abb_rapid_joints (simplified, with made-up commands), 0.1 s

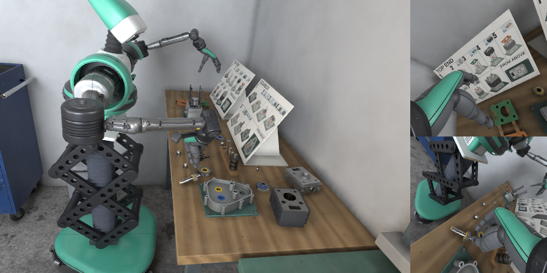R joints -21 89 25 109 127 -83 -100, 368 -335 82, 13 7 -99, -38 92 1, 5, tips 15 32 125, 15 60 126, 6 43 74, -10 40 64, -21 39 59. L joints 77 88 -49 98 80 -75 19, 502 486 225, 0 -1 -100, -99 -16 0, 96, tips 15 12 123, 21 -106 124, 4 -106 125, -13 -107 122, -28 -104 102. Torso joints 235. Base. Camera 280 -1146 574, 13 89 -43, 99 -10 10
T_ROB_R: MoveAbsJ [-20.9,89.2,24.9,108.5,126.5,-83.2,-100.4], v10, fine, tool0;
T_ROB_R: g_MoveTo 5.3;
T_ROB_R: Set_thumb [14.9,31.7,124.5];
T_ROB_R: Set_index [15.4,60.5,126.1];
T_ROB_R: Set_middle [6.4,43.5,74.0];
T_ROB_R: Set_ring [-9.7,40.1,64.5];
T_ROB_R: Set_little [-21.1,39.0,58.8];
T_ROB_L: MoveAbsJ [77.1,87.5,-49.4,97.9,80.4,-74.9,18.9], v10, fine, tool0;
T_ROB_L: g_MoveTo 96.0;
T_ROB_L: Set_thumb [15.1,12.0,123.1];
T_ROB_L: Set_index [21.1,-105.7,124.2];
T_ROB_L: Set_middle [4.0,-106.2,125.3];
T_ROB_L: Set_ring [-12.5,-106.9,121.5];
T_ROB_L: Set_little [-28.1,-104.4,102.2];
Set_torso [234.6];
Set_base [0.0,0.0,0.0];

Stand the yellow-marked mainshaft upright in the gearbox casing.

T_ROB_R: MoveAbsJ [-20.0,74.1,30.2,112.9,117.2,-89.6,-102.1], v800, fine, tool0;
T_ROB_R: g_MoveTo 10.7;
T_ROB_R: Set_thumb [14.8,28.1,124.6];
T_ROB_R: Set_index [15.0,64.8,125.4];
T_ROB_R: Set_middle [6.3,43.5,74.4];
T_ROB_R: Set_ring [-9.7,40.1,65.8];
T_ROB_R: Set_little [-20.8,39.1,59.3];
T_ROB_L: MoveAbsJ [77.1,87.5,-49.4,97.8,80.4,-74.9,18.9], v10, fine, tool0;
